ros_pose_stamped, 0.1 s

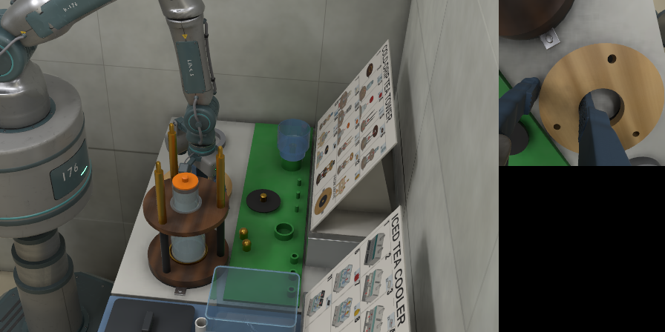R 437 144 16, -1 0 -100, -90 44 1, 67. Base. Camera 1070 -1076 1213, -30 72 -63, 92 40 2
pose: {position: {x: 0.4367, y: 0.1438, z: 0.0163}, orientation: {x: 0.531, y: -0.848, z: -0.003, w: 0.005}}
gripper: {position: 0.0669}
base: {forward: 0.0000, left: 0.0000, turn_left: 0.000}

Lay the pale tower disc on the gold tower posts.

pose: {position: {x: 0.4366, y: 0.1438, z: 0.0164}, orientation: {x: 0.531, y: -0.848, z: -0.002, w: 0.004}}
gripper: {position: 0.0525}
base: {forward: 0.0000, left: 0.0001, turn_left: 0.000}
